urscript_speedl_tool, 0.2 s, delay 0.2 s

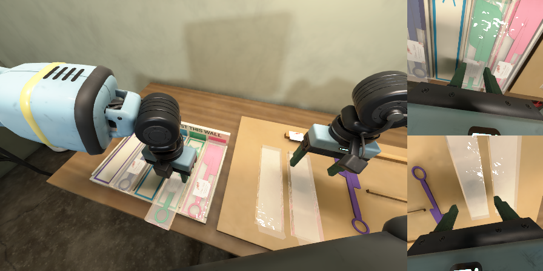R 289 350 198, 0 100 0, -95 0 30, 83. L -75 382 187, 0 100 0, 95 0 -32, 40. Base. Head -8 49. Camera 438, 0 75 66, 100 0 0

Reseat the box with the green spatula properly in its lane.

speedl(in_tool([0.000, 0.000, 0.000, 0.00, 0.00, 0.00]), a=5) # right
rq_move(63) # right
speedl(in_tool([-0.166, 0.001, -0.018, 0.00, 0.00, 0.00]), a=5) # left
rq_move(99) # left
set_base([0.000, 0.000, 0.00])
set_head([0.00, 0.00])
